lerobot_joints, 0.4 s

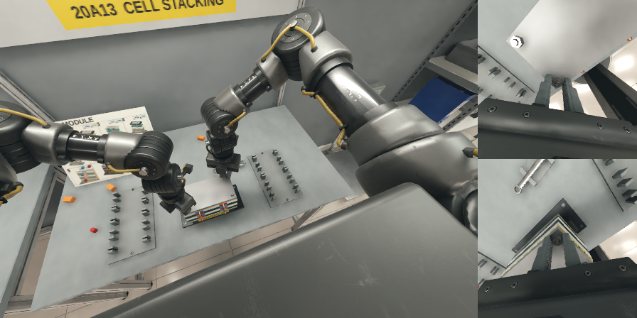R joints 100 8 -127 107 -53 -1 -142, 459 -100 1019, 0 1 -100, -53 -85 -1, 20. L joints 90 8 -112 118 -71 -10 143, 383 73 1020, 0 0 -100, -82 -57 0, 20. Torso joints 914. Base. Camera 119 -27 1600, 55 -21 -81, -35 -94 0
{"right_j1.pos": 99.8, "right_j2.pos": 7.9, "right_j3.pos": -127.4, "right_j4.pos": 106.8, "right_j5.pos": -52.5, "right_j6.pos": -0.6, "right_j7.pos": -142.5, "right_grip.pos": 18, "left_j1.pos": 89.5, "left_j2.pos": 7.8, "left_j3.pos": -111.7, "left_j4.pos": 117.7, "left_j5.pos": -70.8, "left_j6.pos": -10.3, "left_j7.pos": 142.9, "left_grip.pos": 18, "t1.pos": 914.2, "forward.pos": 0.0, "left.pos": 0.0, "turn_left.pos": 0.0}

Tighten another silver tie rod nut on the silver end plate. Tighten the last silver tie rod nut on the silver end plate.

{"right_j1.pos": 99.9, "right_j2.pos": 7.9, "right_j3.pos": -127.5, "right_j4.pos": 106.9, "right_j5.pos": -52.4, "right_j6.pos": -0.6, "right_j7.pos": -143.8, "right_grip.pos": 0, "left_j1.pos": 89.4, "left_j2.pos": 8.0, "left_j3.pos": -111.6, "left_j4.pos": 117.8, "left_j5.pos": -70.8, "left_j6.pos": -10.4, "left_j7.pos": 144.1, "left_grip.pos": 0, "t1.pos": 914.3, "forward.pos": 0.1, "left.pos": 0.0, "turn_left.pos": 0.0}
